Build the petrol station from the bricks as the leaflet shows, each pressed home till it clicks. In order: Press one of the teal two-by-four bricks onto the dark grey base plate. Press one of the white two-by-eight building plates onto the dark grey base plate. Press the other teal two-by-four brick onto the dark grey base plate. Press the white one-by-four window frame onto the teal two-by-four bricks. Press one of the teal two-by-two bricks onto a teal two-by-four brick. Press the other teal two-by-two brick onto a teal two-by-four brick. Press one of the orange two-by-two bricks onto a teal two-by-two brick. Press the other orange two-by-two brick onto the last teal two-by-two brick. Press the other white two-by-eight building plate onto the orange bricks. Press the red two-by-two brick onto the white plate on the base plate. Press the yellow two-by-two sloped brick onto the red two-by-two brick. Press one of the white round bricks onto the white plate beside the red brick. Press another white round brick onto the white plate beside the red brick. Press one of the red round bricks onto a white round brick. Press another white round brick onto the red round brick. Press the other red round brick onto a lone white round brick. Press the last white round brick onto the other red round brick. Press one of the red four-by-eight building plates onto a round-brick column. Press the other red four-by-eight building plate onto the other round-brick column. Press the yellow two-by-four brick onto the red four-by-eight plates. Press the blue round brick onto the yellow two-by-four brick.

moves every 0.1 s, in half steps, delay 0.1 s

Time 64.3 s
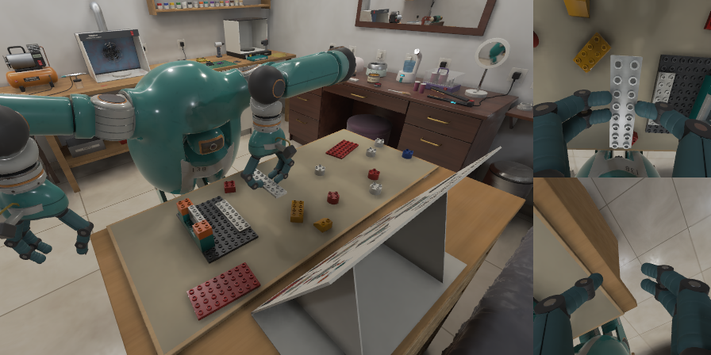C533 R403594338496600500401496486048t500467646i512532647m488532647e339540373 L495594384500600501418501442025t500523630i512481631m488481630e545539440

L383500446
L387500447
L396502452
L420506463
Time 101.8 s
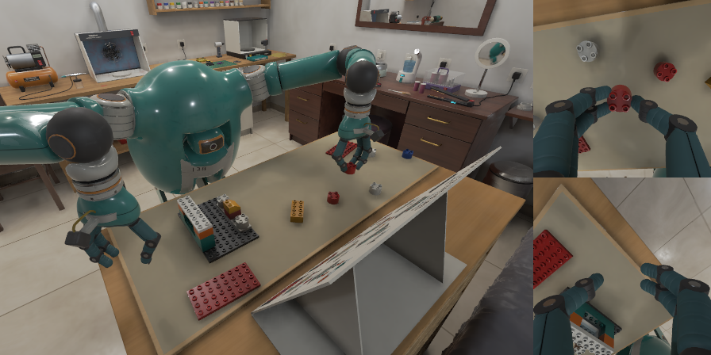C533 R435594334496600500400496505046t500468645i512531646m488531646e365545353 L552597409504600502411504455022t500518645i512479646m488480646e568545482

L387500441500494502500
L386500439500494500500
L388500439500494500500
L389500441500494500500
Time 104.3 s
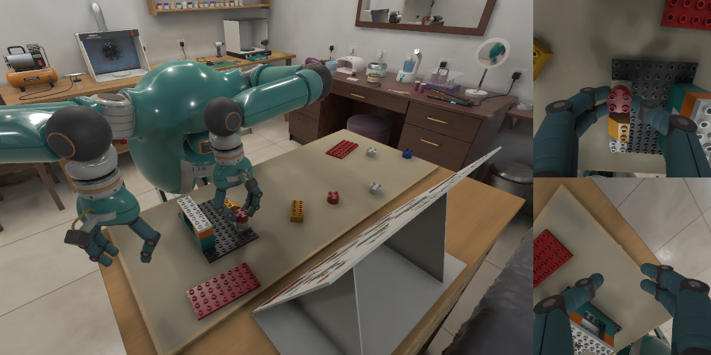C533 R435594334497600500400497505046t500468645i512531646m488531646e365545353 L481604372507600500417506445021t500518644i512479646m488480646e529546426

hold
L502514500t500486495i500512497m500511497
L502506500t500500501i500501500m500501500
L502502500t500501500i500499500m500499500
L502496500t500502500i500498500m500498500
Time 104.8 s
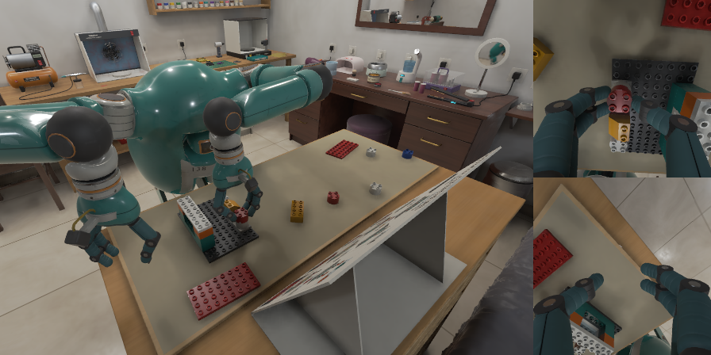C533 R435594334496600500400496505046t500468645i512531646m488531646e365545353 L481604372507600500417506445023t500519645i512478646m488479646e529546426

L502476500t500503499i500497500m500497500
L508456503500498500500t500509500i500492500m500492500
L525452509t500511500i500492500m500491500
L549462517500496500500
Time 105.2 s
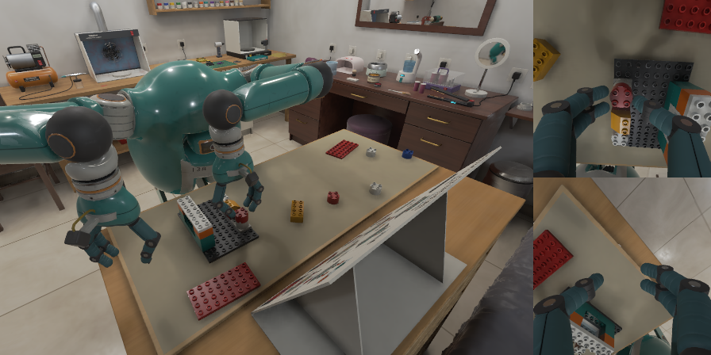C533 R435594334497600500400497505046t500468645i512531646m488531646e365545353 L482599372507600501417506445032t500524645i512474647m488475646e529544426

L577478528500494502500e557482544
L598492535500492502500
L611500539500490502500
L615500540500490502500
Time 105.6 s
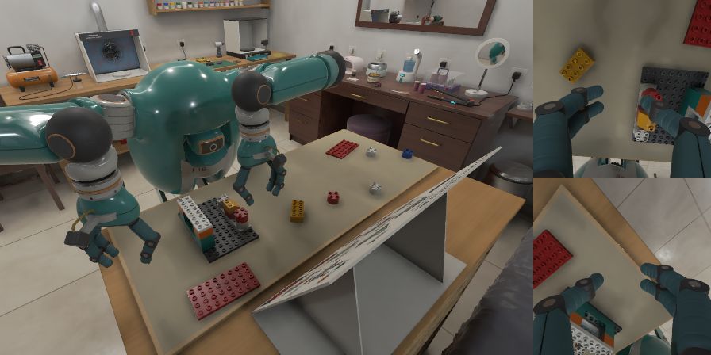C533 R435594334497600500400497505046t500468645i512531646m488531646e365545353 L497594377506600501419505441047t500532645i512468647m488469646e540540435

L617502540502490500500
L615502540502492500500
L615502540500490500500
L615500540500490500500
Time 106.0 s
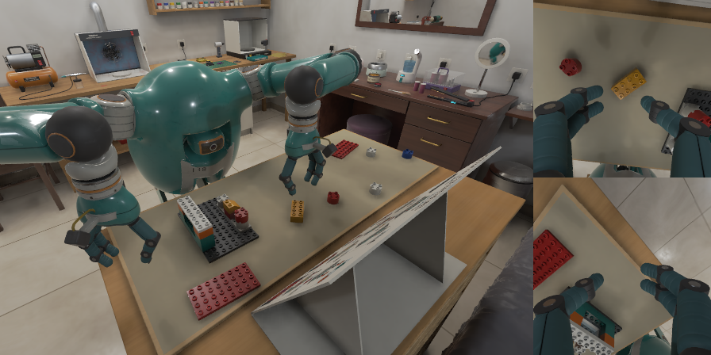C533 R435594334497600500400497505046t500468645i512531646m488531646e365545353 L522594386505600501423504436047t500533645i512468647m488468646e555542451

L615498540502490502500
L615500540502490502500e529502563
L617500540500490500500e525500565
L613506539500492500500e520504556
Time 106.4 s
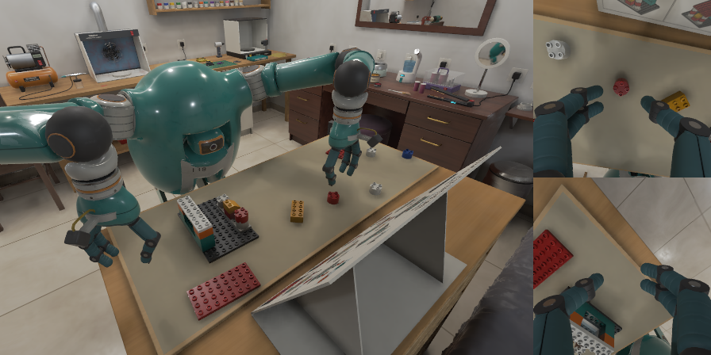C533 R435594334497600500400497505046t500468645i512531646m488531646e365545353 L547594395503600502429504430047t500533645i512468647m488468646e563544466

L604526538500492500500
L594544533500492500500
L566550523
L540546514500496500500
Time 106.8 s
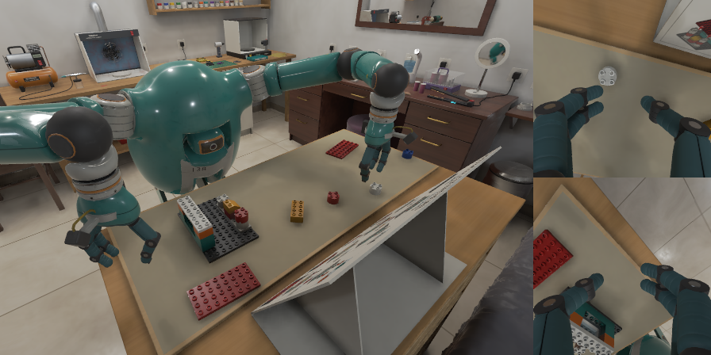C533 R435594334497600500400497505046t500468645i512531646m488531646e365545353 L569598403502600502433503426047t500533645i512468647m488468646e567546476

L517528506
hold
hold
hold
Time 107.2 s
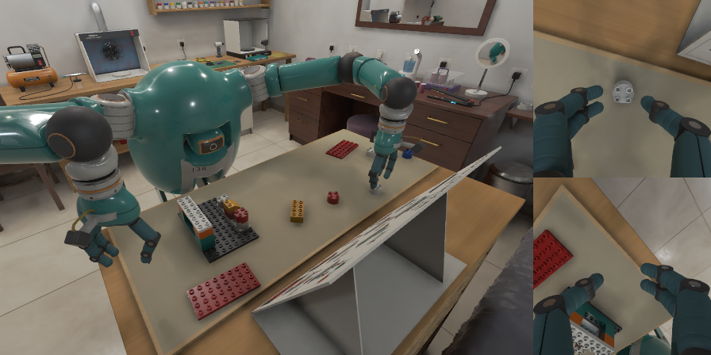C533 R435594334497600500400497505046t500468645i512531646m488531646e365545353 L575605405502600502434503425047t500533645i512468647m488468646e568549478

hold
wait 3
L498512498t500496500i500505500m500504500
L498524498500502500500
L498530500t500496500i500505500
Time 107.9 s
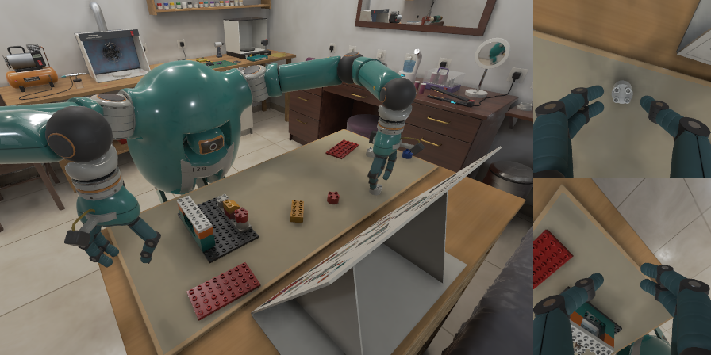C533 R435594334497600500400497505046t500468645i512531646m488531646e365545353 L574607405502600502434503425044t500531645i512470647m488470646e568550478

L498528500t500496500i500505500m500504500
L500518502t500496500i500505500m500504500
Lt500496500i500505500m500504500
L500500500t500496500i500505500m500504500
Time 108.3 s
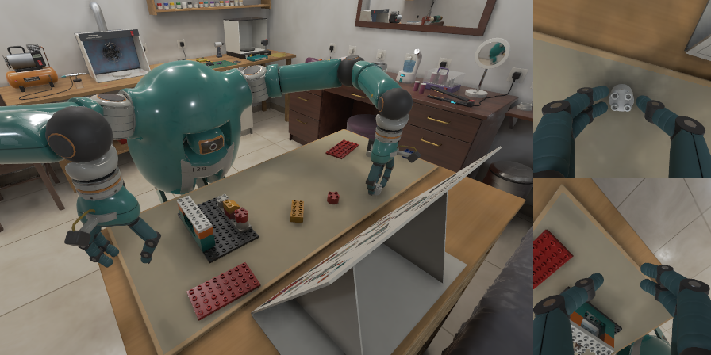C533 R435594334497600500400497505046t500468645i512531646m488531646e365545353 L574611405502600502434503425033t500526645i512476647m488475646e569552478

L500496498t500496500i500505500m500504500
L498478498t500496501i500505500m500504501
L489452495t500501501i500501500m500504501
L464428487500504500500t500501500m500504501
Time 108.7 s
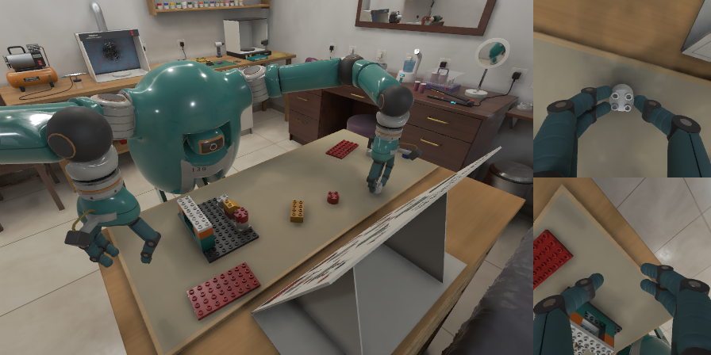C533 R435594334496600500400496505046t500468645i512531646m488531646e365545353 L574608405502600502434503425027t500523646i512480647m488479647e569551478

L432418475502506500500m500505500e484460472
L404436465502508500500i500500499m500506499
L385462460500508500500t500494498i500504498
L377482457500510500500t500484495i500511497m500510496
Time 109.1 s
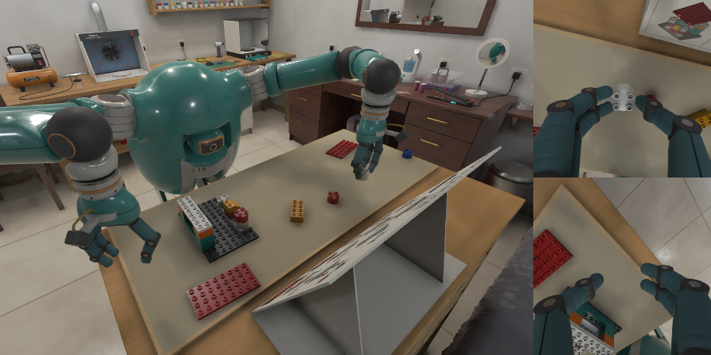C533 R435594334496600500400496505046t500468645i512531646m488531646e365545353 L558593399503600503430504429026t500525646i512480646m488483647e566544473

L379496459500510502500t500481493i500513496m500512495
L379500457500510502500t500480492i500514495m500514494
L377500457500510502500t500480492i500515495m500515494e457488425
L377500457500510500500
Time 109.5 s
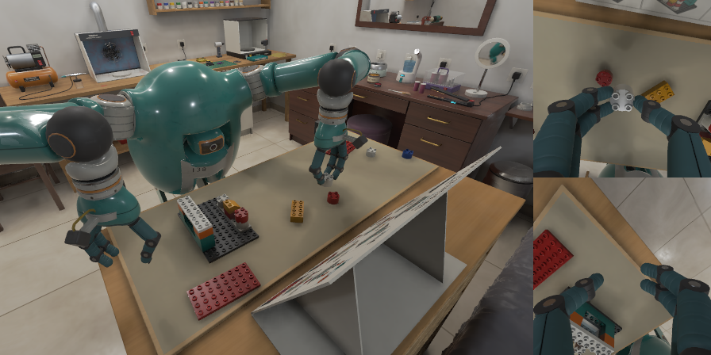C533 R435594334496600500400496505046t500468645i512531646m488531646e365545353 L531592389503600502425504434022t500522645i512482646m488483647e560543459

L377500457500510500500
L379502459500508502500
L379500457500508502500
L381500458498510500500
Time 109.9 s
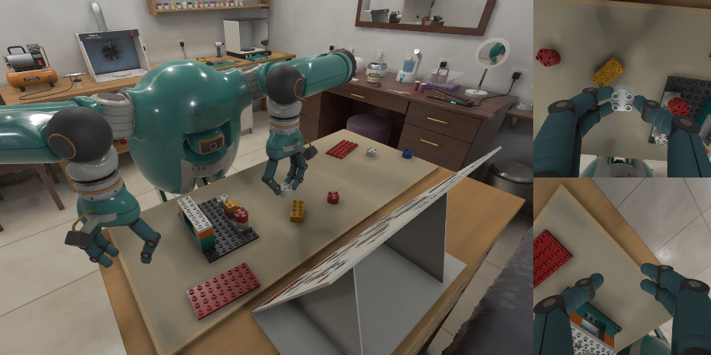C533 R435594334496600500400496505046t500468645i512531646m488531646e365544353 L505592380503600503421504439022t500522645i512482646m488483647e548541442

L389504461498510500500
L415512470
L447520481500504500500
L477514491
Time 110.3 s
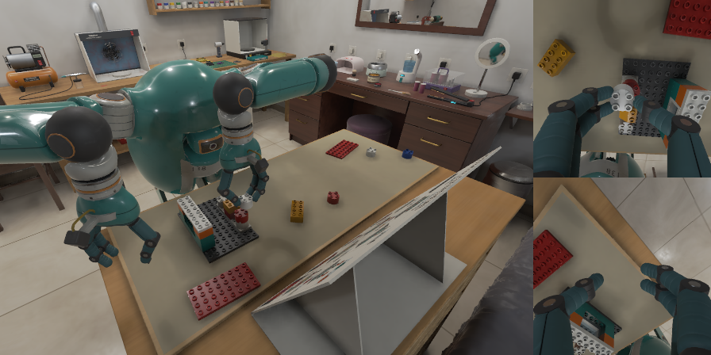C533 R435594334496600500400496505046t500468645i512531646m488531646e365544353 L484594373503600502417504444022t500522645i512482646m488483647e532541429

L493504497
hold
L500500500
hold
L500504500502502500500
L500508500504504499500
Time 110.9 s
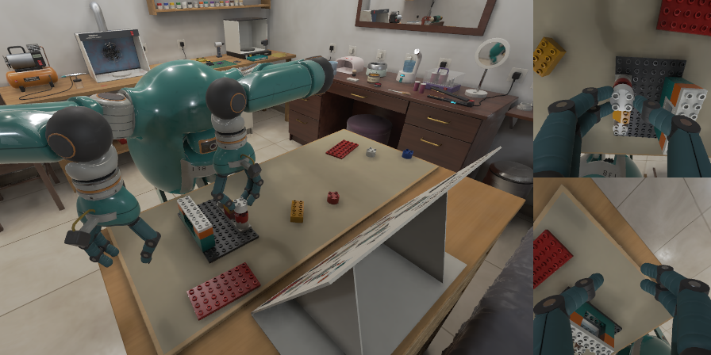C533 R435594334497600500400497505046t500468645i512531646m488531646e365544353 L482595372503600502417504444022t500522645i512482646m488483647e529542427

L498510500
L500512500i500516494
L500514502
L500518502
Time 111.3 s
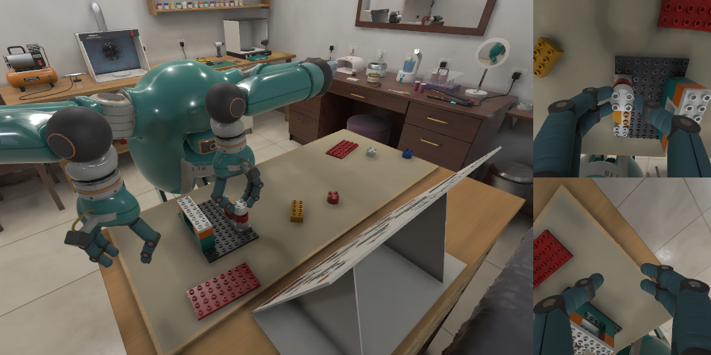C533 R435594334497600500400497505046t500468645i512531646m488531646e365544353 L482597372504600504416505446022t500522645i512482646m488483647e529543426

L500520502t500479492i500517494m500515494
L502526502t500477491i500519493m500518493
L500522502t500474489i500521492m500519492
Lt500473487m500521491
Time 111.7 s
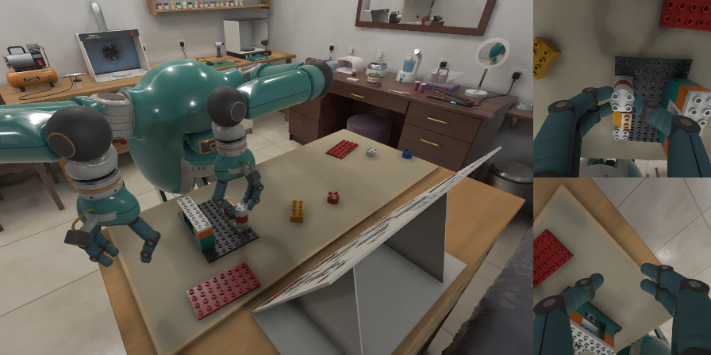C533 R435594334497600500400497505046t500468645i512531646m488531646e365544353 L482599372504600503416504446022t500522645i512482646m488484646e529544426

hold
hold
R504496499 L502512502t500486495i500511496m500511496
R506492501 L500506500t500500501i500501500m500501500
R508486503 L500502500t500501500i500499500m500499500
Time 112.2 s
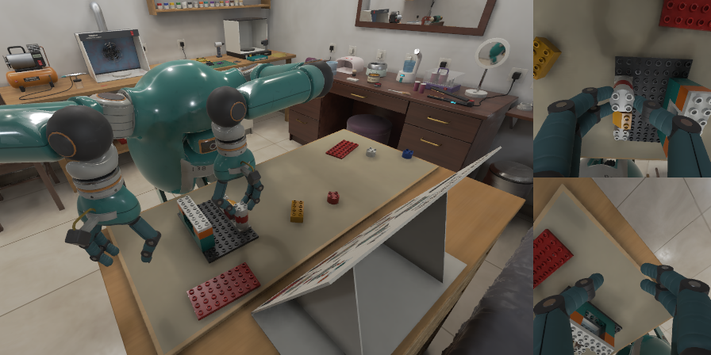C533 R435593334497600500400497505046t500468645i512531646m488531646e365544353 L482599372504600503416505446022t500522644i512482646m488484646e529544426

R509484505 L500496500t500502500i500498500m500498500
R511482507e506496499 L500480500t500503500i500497500m500497500e496482503
R515482508 L502464502t500508500i500491500m500489500
R524486515 L511466508t500509500i500489500m500487500
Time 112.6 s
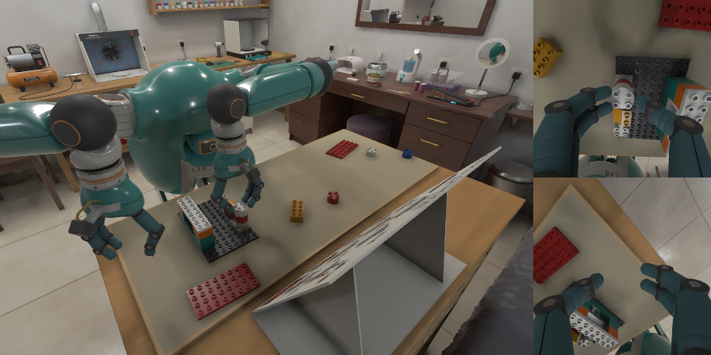C533 R437590335497600500400497505046t500468645i512531646m488531646e367544352 L482596372504600504416505446029t500525645i512478646m488480646e529543426

R537490521 L525480519t500506500i500492500m500490500
R546494526 L548494538500498500500
R551496529 L568500555
R557498532 L586500569500498500500
